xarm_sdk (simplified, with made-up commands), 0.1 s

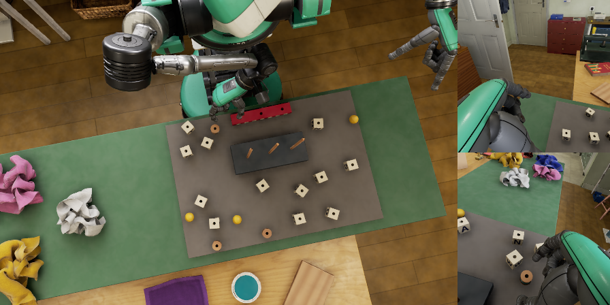R 371 -77 939, 40 -2 -92, -7 -100 -1, 36, tips 15 12 124, 15 82 125, 6 44 74, -10 40 66, -22 39 59. L 399 359 1162, 41 -41 -81, -81 -58 -12, 72, tips 15 12 123, 15 -106 124, 6 -44 75, -10 -40 66, -21 -39 60. Base. Camera 602 -119 1865, -13 3 -99, 19 98 0
right.set_servo_cartesian([371.3, -77.5, 938.6, -179.7, -23.8, -4.1])
right.set_gripper_position(315)
right.move_thumb(14.7, 12.1, 124.2)
right.move_index(15.0, 81.7, 125.0)
right.move_middle(5.9, 43.8, 74.3)
right.move_ring(-9.7, 40.4, 66.1)
right.move_little(-21.5, 38.9, 59.4)
left.set_servo_cartesian([399.3, 359.5, 1162.2, -171.9, -34.6, -59.2])
left.set_gripper_position(637)
left.move_thumb(15.1, 12.3, 123.0)
left.move_index(15.4, -105.6, 123.8)
left.move_middle(6.0, -43.7, 74.6)
left.move_ring(-10.1, -40.2, 66.4)
left.move_little(-21.3, -39.1, 60.0)
base.move(0.0, 0.0, 0.0)

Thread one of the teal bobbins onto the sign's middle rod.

right.set_servo_cartesian([363.6, -84.1, 923.6, -179.8, -25.7, -13.6])
right.set_gripper_position(316)
right.move_thumb(14.7, 11.8, 124.2)
right.move_index(15.0, 81.9, 125.0)
right.move_middle(5.9, 43.7, 73.6)
right.move_ring(-9.7, 40.4, 65.4)
right.move_little(-21.4, 38.9, 59.5)
left.set_servo_cartesian([399.4, 359.3, 1162.6, -171.9, -34.7, -59.2])
left.set_gripper_position(633)
left.move_thumb(15.0, 12.0, 123.1)
left.move_index(15.7, -105.7, 124.2)
left.move_middle(5.9, -42.8, 75.1)
left.move_ring(-10.2, -40.1, 66.7)
left.move_little(-21.1, -39.2, 60.1)
base.move(-0.1, -0.1, 0.0)
